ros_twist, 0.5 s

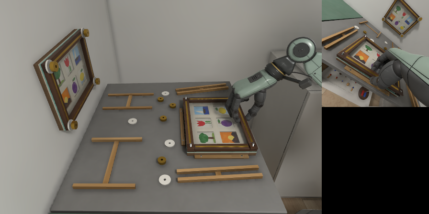R 538 37 821, 3 2 -100, 85 52 4, 17, tips 19 39 148, 31 75 150, 9 75 150, -14 51 67. Base. Camera 416 686 1306, 47 -66 -58, -83 -55 -4

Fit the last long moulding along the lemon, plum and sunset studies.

twist: {linear: {x: 0.002, y: 0.001, z: -0.005}, angular: {x: 0.00, y: 0.00, z: 0.00}}
gripper: {position: 0.002}
thumb: {thumb_x: 0.000, thumb_y: 0.000, thumb_z: 0.000}
index: {index_x: 0.000, index_y: 0.000, index_z: 0.000}
middle: {middle_x: 0.000, middle_y: 0.000, middle_z: 0.000}
ring: {ring_x: 0.000, ring_y: 0.000, ring_z: 0.000}
cmd_vel: {linear: {x: 0.000, y: 0.000}, angular: {z: 0.000}}
